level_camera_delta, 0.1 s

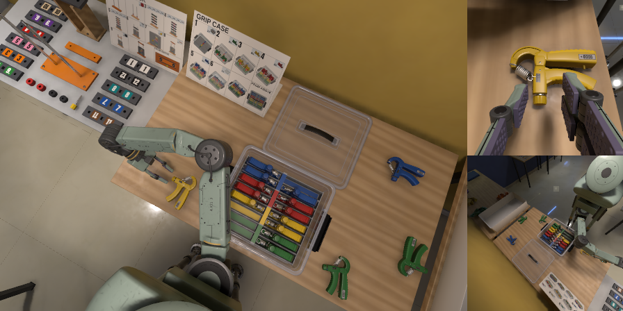R -271 993 175, 54 76 -37, -50 -7 -86, 36. Base. Camera 1090, 0 97 24, 100 0 0

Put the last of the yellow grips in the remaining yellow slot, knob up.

R502509504501498489500 B500500500
